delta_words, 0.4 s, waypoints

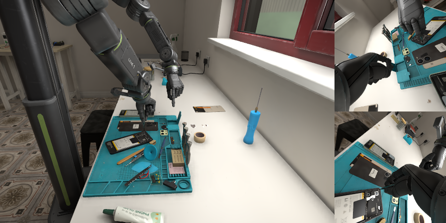R -86 359 641, 1 100 -7, 18 7 98, 2, tips 12 32 105, 20 46 105, 6 47 105, -9 35 49, -18 35 45. L 26 338 781, -6 100 -1, -38 -1 92, 0, tips 28 -65 79, 24 -89 104, 5 -33 54, -8 -32 49, -18 -31 46. Base. Camera 1180, 1 45 89, 100 -2 0

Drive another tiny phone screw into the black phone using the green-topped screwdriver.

R left 1 down 1 cw 28 close 2t501507498i500498499m500498499r500500500l500500500 L right 0t500500500i500497498m500500500r500500500l500500500 B500500500
